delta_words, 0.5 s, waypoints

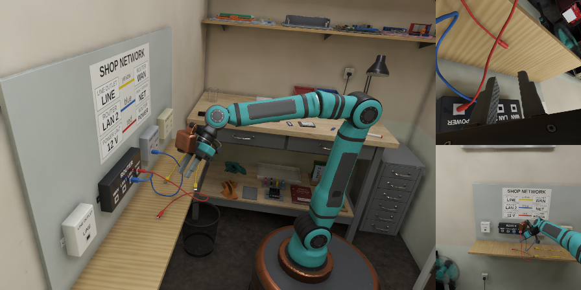R -78 571 918, -45 75 -48, 73 -1 -69, 26. Camera 713, 3 44 90, 100 -7 0

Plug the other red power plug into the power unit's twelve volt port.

R right 20 down 87 away 32 cw 3
